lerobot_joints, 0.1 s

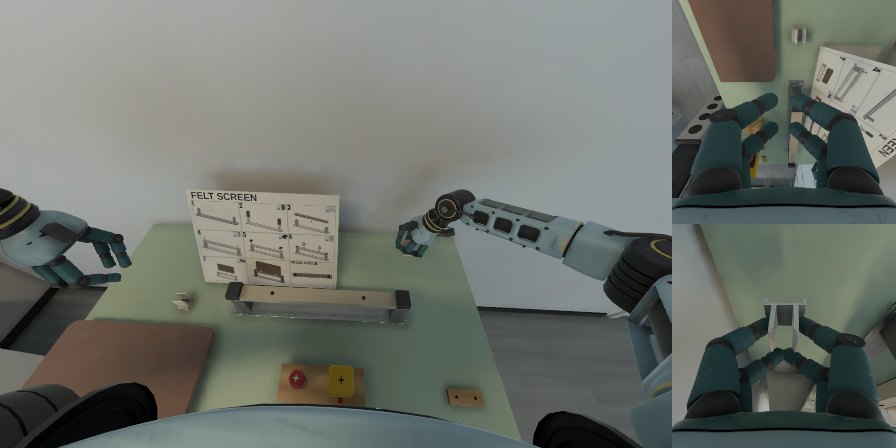R joints 74 46 -99 83 -86 53 30, 530 -187 90, 10 31 -94, -99 -4 -12, 20, tips 19 -18 130, 19 19 131, -19 5 126, -19 -6 126. L joints 109 111 -95 123 -78 102 14, 300 430 309, 0 -18 -98, 100 0 0, 12, tips 19 14 131, 19 -14 131, -19 -14 131, -19 14 131. Torso joints 766. Base. Camera 129 5 681, 63 3 -78, 5 -100 0
{"right_j1.pos": 74.2, "right_j2.pos": 46.2, "right_j3.pos": -98.8, "right_j4.pos": 83.2, "right_j5.pos": -86.2, "right_j6.pos": 53.0, "right_j7.pos": 29.7, "right_grip.pos": 18, "right_thumb_x.pos": 18.5, "right_thumb_y.pos": -17.6, "right_thumb_z.pos": 130.1, "right_index_x.pos": 18.6, "right_index_y.pos": 18.9, "right_index_z.pos": 130.8, "right_middle_x.pos": -18.6, "right_middle_y.pos": 5.4, "right_middle_z.pos": 126.4, "right_ring_x.pos": -18.6, "right_ring_y.pos": -6.2, "right_ring_z.pos": 126.3, "left_j1.pos": 109.2, "left_j2.pos": 111.1, "left_j3.pos": -94.8, "left_j4.pos": 122.7, "left_j5.pos": -78.4, "left_j6.pos": 102.1, "left_j7.pos": 14.3, "left_grip.pos": 11, "left_thumb_x.pos": 19.0, "left_thumb_y.pos": 14.3, "left_thumb_z.pos": 130.7, "left_index_x.pos": 18.6, "left_index_y.pos": -14.1, "left_index_z.pos": 131.0, "left_middle_x.pos": -18.6, "left_middle_y.pos": -14.1, "left_middle_z.pos": 131.1, "left_ring_x.pos": -18.6, "left_ring_y.pos": 13.7, "left_ring_z.pos": 130.9, "t1.pos": 766.4, "forward.pos": 0.0, "left.pos": 0.0, "turn_left.pos": 0.0}

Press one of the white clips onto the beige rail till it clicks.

{"right_j1.pos": 78.2, "right_j2.pos": 46.2, "right_j3.pos": -101.9, "right_j4.pos": 98.1, "right_j5.pos": -94.4, "right_j6.pos": 54.3, "right_j7.pos": 47.4, "right_grip.pos": 5, "right_thumb_x.pos": 18.5, "right_thumb_y.pos": -1.2, "right_thumb_z.pos": 123.0, "right_index_x.pos": 18.6, "right_index_y.pos": -8.6, "right_index_z.pos": 117.8, "right_middle_x.pos": -18.6, "right_middle_y.pos": -7.0, "right_middle_z.pos": 119.4, "right_ring_x.pos": -18.6, "right_ring_y.pos": 5.9, "right_ring_z.pos": 119.5, "left_j1.pos": 109.2, "left_j2.pos": 111.2, "left_j3.pos": -94.8, "left_j4.pos": 122.7, "left_j5.pos": -78.4, "left_j6.pos": 102.0, "left_j7.pos": 14.3, "left_grip.pos": 11, "left_thumb_x.pos": 19.1, "left_thumb_y.pos": 14.7, "left_thumb_z.pos": 130.8, "left_index_x.pos": 18.6, "left_index_y.pos": -14.8, "left_index_z.pos": 131.3, "left_middle_x.pos": -18.6, "left_middle_y.pos": -14.4, "left_middle_z.pos": 131.2, "left_ring_x.pos": -18.6, "left_ring_y.pos": 13.9, "left_ring_z.pos": 131.0, "t1.pos": 766.4, "forward.pos": -0.2, "left.pos": 0.2, "turn_left.pos": 0.0}
